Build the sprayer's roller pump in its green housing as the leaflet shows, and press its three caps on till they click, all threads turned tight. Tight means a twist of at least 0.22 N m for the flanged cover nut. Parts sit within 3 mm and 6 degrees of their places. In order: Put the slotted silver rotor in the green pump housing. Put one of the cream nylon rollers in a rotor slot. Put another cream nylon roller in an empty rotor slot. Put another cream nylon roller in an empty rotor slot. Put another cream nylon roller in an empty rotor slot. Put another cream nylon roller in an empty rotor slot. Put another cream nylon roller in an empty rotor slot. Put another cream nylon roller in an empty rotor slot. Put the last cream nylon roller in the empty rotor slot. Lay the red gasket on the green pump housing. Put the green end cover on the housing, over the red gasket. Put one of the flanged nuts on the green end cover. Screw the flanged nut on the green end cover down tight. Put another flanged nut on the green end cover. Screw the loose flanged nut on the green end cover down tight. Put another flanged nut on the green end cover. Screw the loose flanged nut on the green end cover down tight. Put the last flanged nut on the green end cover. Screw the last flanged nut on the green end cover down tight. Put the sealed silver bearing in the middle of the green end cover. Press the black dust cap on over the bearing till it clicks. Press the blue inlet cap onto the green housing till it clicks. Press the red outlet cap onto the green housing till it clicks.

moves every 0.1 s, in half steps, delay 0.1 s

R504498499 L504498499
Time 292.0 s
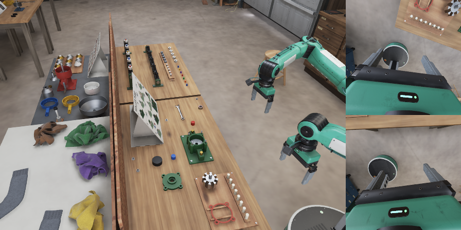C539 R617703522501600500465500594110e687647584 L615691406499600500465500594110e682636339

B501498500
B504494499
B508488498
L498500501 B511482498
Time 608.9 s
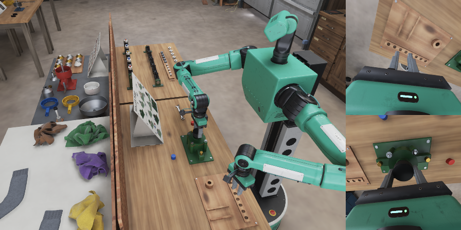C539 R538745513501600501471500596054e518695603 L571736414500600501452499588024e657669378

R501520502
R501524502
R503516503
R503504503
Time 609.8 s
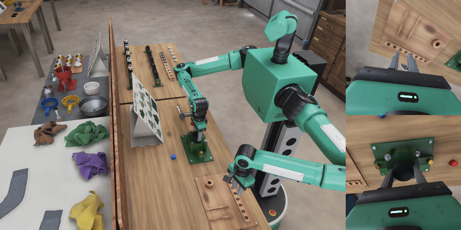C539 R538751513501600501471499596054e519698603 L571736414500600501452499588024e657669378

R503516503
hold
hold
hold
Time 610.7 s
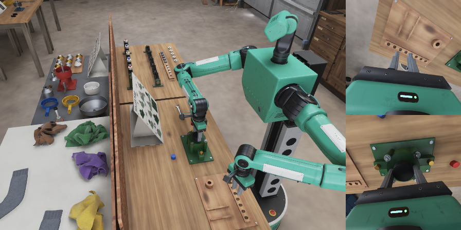C539 R538751513501600500471500596054e519699603 L571736414500600501452499588024e657669378

R503492503
hold
hold
R503492503502500499512
hold
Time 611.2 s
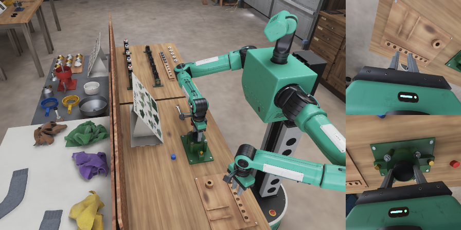C539 R538751513502600500471500596065e519699603 L571736414500600501452499588024e657669378

R503494503501500502500
R501500502
hold
hold
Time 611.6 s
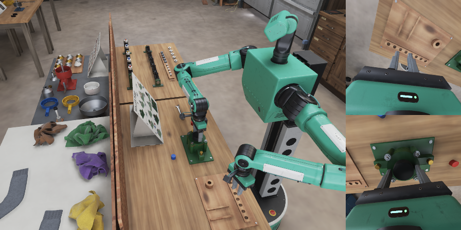C539 R538750513501600501471499596066e519698603 L571736414500600501452499588024e657669378

hold
R503476503
R503456503
R501468502e495480497
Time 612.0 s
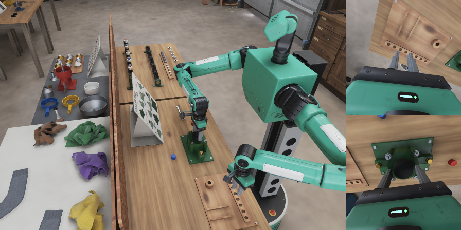C539 R538745513501600501471499596066e518696603 L571736414500600501452499588024e657669378

Re497490500
hold
R501498504
R498496501500500500472
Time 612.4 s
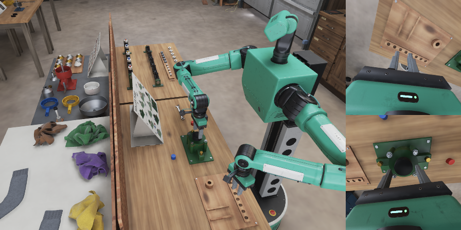C539 R538744513501600501471499596066e518694603 L571736414500600501452499588024e657669378

R486490493
R472484485
R449488472
R430496462
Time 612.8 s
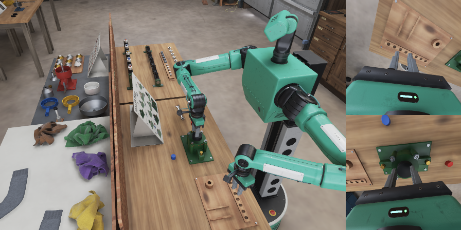C539 R531742509501600501471499596038e518693600 L571736414500600500452499588024e657669378

R423504457498500501500
R424514459
R433536462
R443558469e506516464
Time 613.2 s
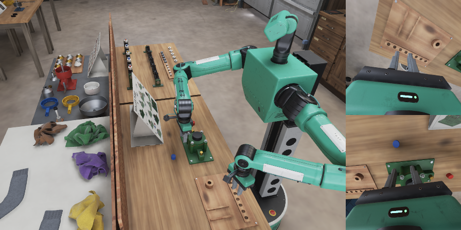C539 R514746499501600501471500596038e518693592 L571736414500600501452499588024e657669378

R454572476
R463574481
R476564486497500503500
R485548491
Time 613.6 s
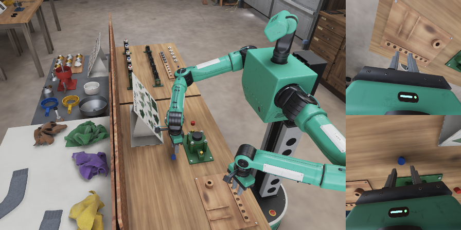C539 R506762494501600500471500596038e520699586 L571736414500600501452499588024e657669378

R493524498
R501506502
hold
hold
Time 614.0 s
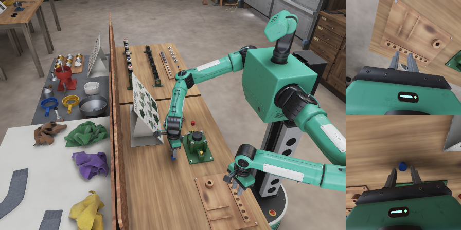C539 R505765493500600500471500596038e521701585 L571736414500600501452499588024e657669378

hold
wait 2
R501506502
R502516499
R502528499
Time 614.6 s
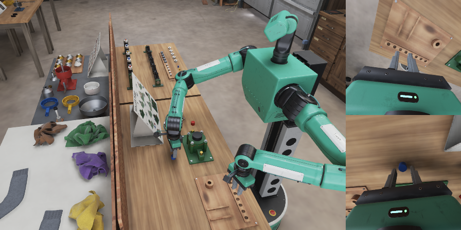C539 R505767493500600500471500596038e521702585 L571736414500600501452499588024e657669378

R500532500
R501522502
hold
hold
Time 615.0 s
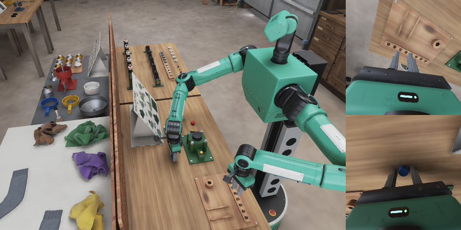C539 R505772493500600500471500596038e522704584 L571736414500600501452499588024e657669378

hold
hold
R501498504500500500462
hold
R501498502
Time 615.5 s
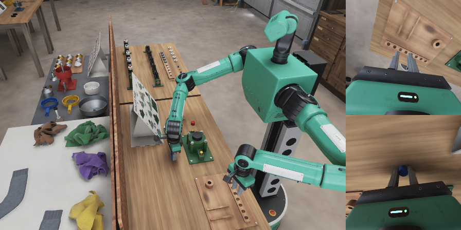C539 R505772493500600500471500596025e522704584 L571736414500600501452499588024e657669378

hold
hold
hold
R503486503e496488495
R504470502500498500500
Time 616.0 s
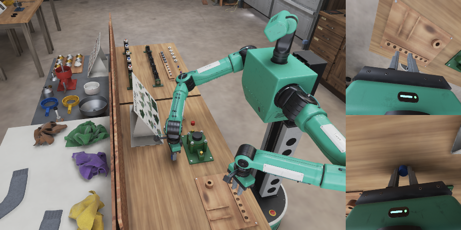C539 R505772493500600500471500596025e522703584 L571736414500600501452499588024e657669378

R514444501500490500500
R527420501500480500500
R544410500500474500500
R558414498500472500500e489458499
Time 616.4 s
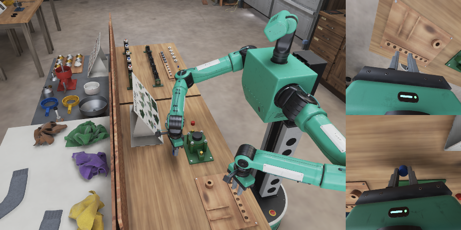C539 R509758493500600500461500592025e519696586 L571736414500600501452499588024e657669378

R568422498502472499500
R578432498502472499500
R590454496500472500500
R597480495500472500500
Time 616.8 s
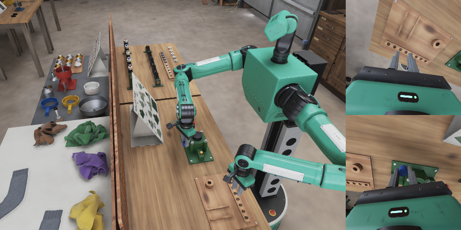C539 R525742492500600500442500581025e518690584 L571736414500600501452499588024e657669378

R590510496502472499500
R574532496500476497500e506514479
R543542498499486498500e507520489
R513544503
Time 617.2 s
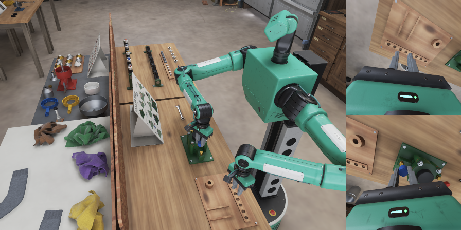C539 R542746490500600500427500569025e519693580 L571736414500600501452499588024e657669378

R501542504
R501536504
R501520502
hold
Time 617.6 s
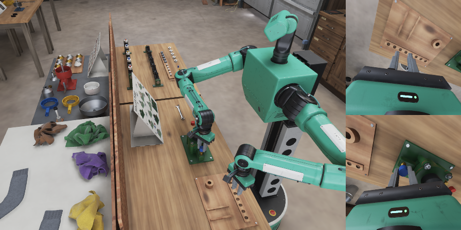C539 R543755491500600500427500568025e520697581 L571736414500600501452499588024e657669378

hold
hold
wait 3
R500504503
R500510503
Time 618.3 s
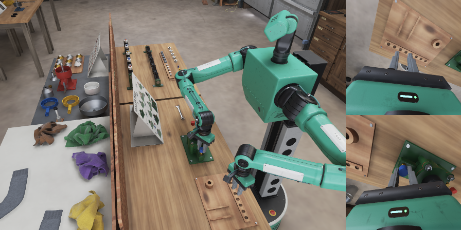C539 R543755491500600500427500568025e521698581 L571736414500600501452499588024e657669378

R500520503
R500524503
R500516503
hold
